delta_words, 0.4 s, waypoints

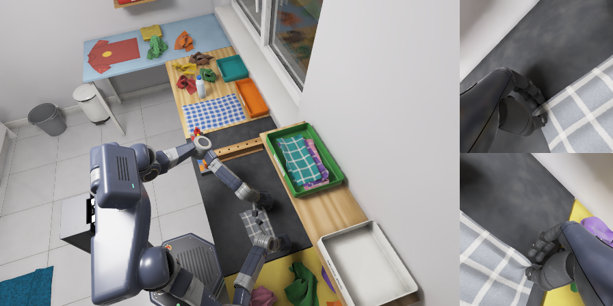R 163 1317 353, -7 100 -2, 93 7 35, 15, tips 15 32 124, 24 62 126, 6 62 125, -10 40 66, -21 39 60. L 104 1320 545, -6 100 -2, -98 -7 -21, 15, tips 15 -31 125, 23 -61 125, 6 -62 125, -10 -41 63, -21 -39 59. Base. Camera 1338, -5 82 57, 100 6 0

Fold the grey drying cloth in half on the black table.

R right 2 up 3 tipaway 1 tipright 3 open 7t500497500i500503500m500504500r500500500l501500500 L right 2 up 3 tipaway 1 tipright 3 open 7t500503500i500497500m500497500r500500502l500500500 B500500500
